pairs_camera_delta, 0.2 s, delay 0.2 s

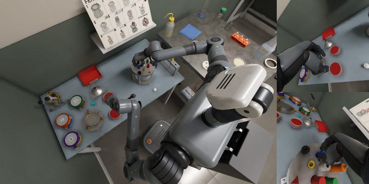R 2 -213 1011, 0 40 92, -99 -15 7, 22, tips 17 27 124, 25 66 124, 6 66 125, -13 40 66. L -150 78 840, 1 40 91, 79 56 -25, 37, tips 17 -20 124, 26 -73 125, 6 -73 125, -13 -40 66. Base. Camera 1043, -2 -40 -92

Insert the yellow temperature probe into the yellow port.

R: position x=+13 y=-24 z=-47 rotation rx=-0.1 ry=-2.0 rz=-4.4 grip=+10 thumb thumb_x=+0 thumb_y=-5 thumb_z=+0 index index_x=+1 index_y=+6 index_z=+0 middle middle_x=+0 middle_y=+6 middle_z=+0 ring ring_x=+0 ring_y=+0 ring_z=+0 | L: grip=+1 thumb thumb_x=+0 thumb_y=+0 thumb_z=+0 index index_x=+0 index_y=+0 index_z=+0 middle middle_x=+0 middle_y=+0 middle_z=+0 ring ring_x=+0 ring_y=+0 ring_z=+0 | base forward=+0 left=+0 turn_left=+0.0
